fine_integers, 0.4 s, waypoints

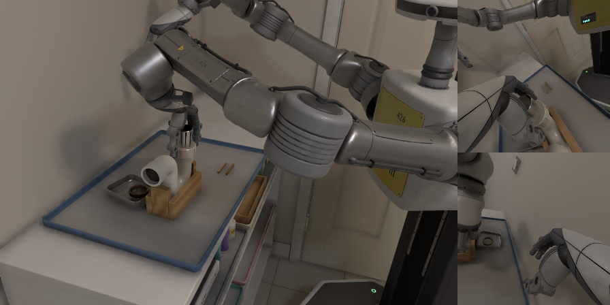R 688 -186 281, 0 1 -100, 94 35 0, 53, tips 13 16 134, 26 86 136, 6 86 136, -11 43 72. L 641 28 140, 0 1 -100, 45 89 1, 65, tips 12 -10 134, 26 -92 136, 7 -92 135, -11 -44 71. Camera 604 825 539, -8 -88 -46, -100 7 4
68806,-18623,28089,-17949,-25775,-101,5327,1298,1631,13379,2550,8572,13553,642,8586,13577,-1103,4328,7156,64102,2779,13969,-7274,-30501,-125,6526,1195,-1030,13428,2573,-9192,13552,694,-9161,13534,-1104,-4351,7102

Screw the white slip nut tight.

68775,-18574,28113,-17953,-25781,-99,5350,1331,1636,13384,2547,8524,13554,638,8563,13572,-1105,4327,7078,64143,2880,14034,4874,-31026,2,6532,1153,-992,13419,2575,-9173,13552,696,-9141,13531,-1106,-4353,7092
